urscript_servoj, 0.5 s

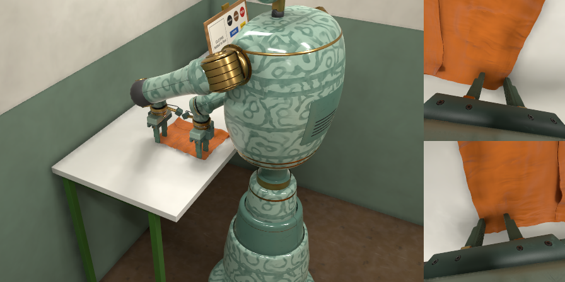R joints 40 -2 -84 82 71 -108 101, 288 79 14, -1 0 -100, 26 -97 0, 41. L joints 67 18 -101 66 93 -74 -89, 484 122 14, 0 0 -100, -27 96 0, 41. Torso joints 420. Base. Camera -742 1105 1075, 57 -59 -57, -72 -69 0
servoj([0.6940, -0.0340, -1.4575, 1.4283, 1.2338, -1.8824, 1.7589]) # right
rq_move(160) # right
servoj([1.1703, 0.3184, -1.7574, 1.1539, 1.6281, -1.2948, -1.5553]) # left
rq_move(159) # left
set_torso([0.420])
set_base([0.000, 0.000, 0.0000])

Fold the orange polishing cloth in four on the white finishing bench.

servoj([0.6913, -0.0306, -1.4592, 1.4243, 1.2241, -1.8694, 1.7496]) # right
rq_move(169) # right
servoj([1.1668, 0.3142, -1.7580, 1.1457, 1.6269, -1.2934, -1.5579]) # left
rq_move(170) # left
